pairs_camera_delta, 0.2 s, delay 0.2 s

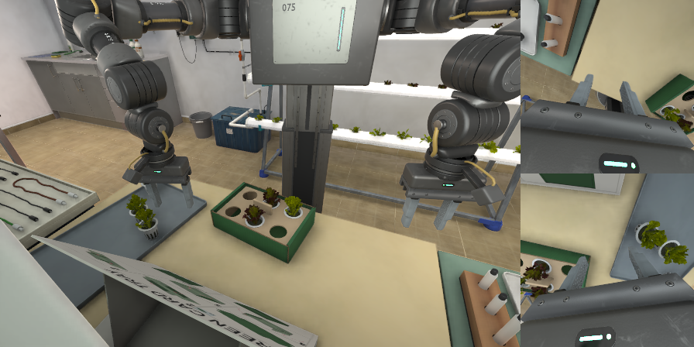R -218 71 623, 5 83 55, -99 -2 10, 74. L 322 94 490, 5 83 55, -98 -5 17, 50. Base. Camera 533, -4 -83 -55

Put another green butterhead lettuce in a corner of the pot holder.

R: position x=-89 y=+10 z=-6 rotation rx=+0.0 ry=+2.5 rz=+2.1 | L: position x=+0 y=+1 z=+1 | base forward=+0 left=+0 turn_left=+0.0
